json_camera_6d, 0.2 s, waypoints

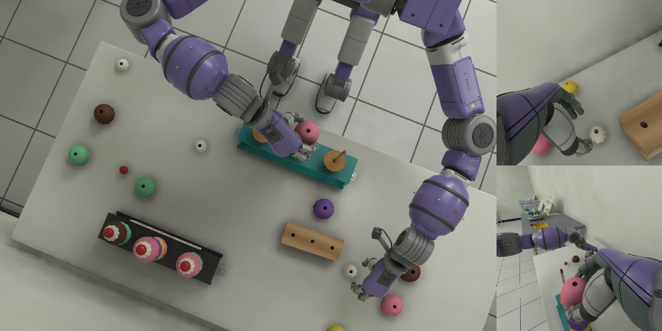R 128 -72 1223, 53 -12 84, 39 91 -12, 50, tips 16 14 124, 23 78 125, 6 79 125, -11 43 55. L 298 289 1423, -16 7 99, 37 -92 12, 46, tips 15 -16 124, 24 -77 125, 6 -77 125, -10 -40 67. Base. Camera 2256, 0 -13 -99
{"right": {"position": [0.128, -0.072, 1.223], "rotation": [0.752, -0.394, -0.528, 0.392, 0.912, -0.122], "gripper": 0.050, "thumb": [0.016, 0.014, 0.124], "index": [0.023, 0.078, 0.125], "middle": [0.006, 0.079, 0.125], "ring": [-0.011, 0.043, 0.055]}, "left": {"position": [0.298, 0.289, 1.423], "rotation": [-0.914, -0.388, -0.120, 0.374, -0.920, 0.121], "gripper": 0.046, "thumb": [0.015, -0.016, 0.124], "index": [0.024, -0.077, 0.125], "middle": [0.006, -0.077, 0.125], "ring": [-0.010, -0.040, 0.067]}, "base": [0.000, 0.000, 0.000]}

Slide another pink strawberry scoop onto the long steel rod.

{"right": {"position": [0.128, -0.068, 1.252], "rotation": [0.752, -0.394, -0.528, 0.391, 0.912, -0.123], "gripper": 0.035, "thumb": [0.016, 0.026, 0.123], "index": [0.023, 0.072, 0.125], "middle": [0.006, 0.073, 0.124], "ring": [-0.011, 0.043, 0.055]}, "left": {"position": [0.298, 0.288, 1.423], "rotation": [-0.913, -0.389, -0.121, 0.376, -0.919, 0.120], "gripper": 0.046, "thumb": [0.015, -0.016, 0.124], "index": [0.024, -0.076, 0.125], "middle": [0.006, -0.077, 0.125], "ring": [-0.010, -0.040, 0.067]}, "base": [0.000, 0.000, 0.000]}
